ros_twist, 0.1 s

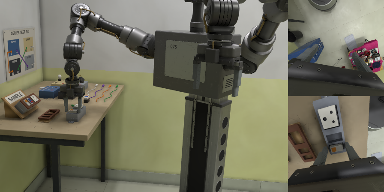R 401 -455 54, 0 0 -100, -57 82 0, 56. L 526 353 325, 0 0 -100, 0 100 0, 110. Base. Camera 1328 753 523, -75 -61 -25, -64 77 3

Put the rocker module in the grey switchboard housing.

right_twist: {linear: {x: -0.032, y: -0.030, z: 0.098}, angular: {x: -0.01, y: 0.00, z: 0.26}}
right_gripper: {position: 0.056}
left_twist: {linear: {x: 0.000, y: 0.000, z: 0.000}, angular: {x: 0.00, y: 0.00, z: 0.00}}
left_gripper: {position: 0.110}
cmd_vel: {linear: {x: 0.000, y: 0.000}, angular: {z: 0.00}}
